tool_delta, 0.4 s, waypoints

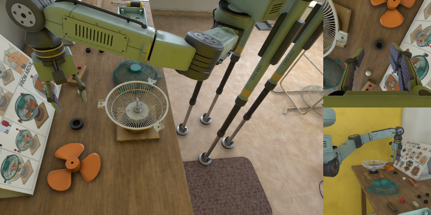R -219 444 370, 7 99 -11, -88 1 -48, 60. Base. Camera 575, 8 77 63, 99 -10 0

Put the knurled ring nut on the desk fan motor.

R485509569500486490500 B500500500
